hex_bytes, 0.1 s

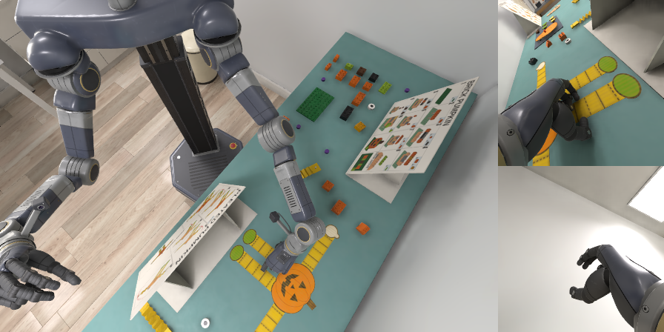R -353 469 -32, 91 17 -38, 11 -98 -17, 48, tips 15 15 124, 24 78 125, 6 78 125, -10 40 66, -22 39 60. L 46 924 31, -8 99 9, 63 -2 78, 24, tips 16 -20 107, 17 -73 107, 6 -44 66, -10 -40 59, -21 -40 53. Base. Camera 920, -4 93 38, 100 4 0

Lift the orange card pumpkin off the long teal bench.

8008008008008008007F980080080080080080080080080080080080080080080080D7FE7BA800800800E88800800800800800800800800800800800800800800800800800800
